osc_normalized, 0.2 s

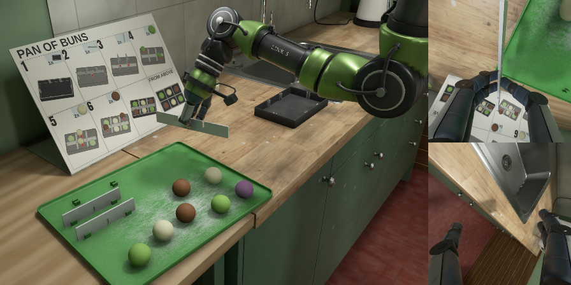R 508 -299 128, 63 -11 -77, 76 -13 64, 126, tips 0 -75 146, 12 74 147, -12 74 147. L 450 461 90, 36 9 -93, -58 80 -15, 0, tips 0 8 144, 12 -6 146, -12 -6 146. Base. Camera -366 783 540, 78 -37 -50, -43 -90 -1

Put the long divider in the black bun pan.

[0.000, 0.000, 0.000, 0.000, 0.000, 0.000, -1.00, 0.000, 0.000, 0.000, 0.000, 0.000, 0.000, 0.000, 0.000, 0.000, 0.051, -0.180, 0.000, 0.004, 0.008, -0.222, 1.00, 0.000, 0.000, 0.000, 0.000, 0.000, 0.000, 0.000, 0.000, 0.000, 0.000, 0.000, 0.000]
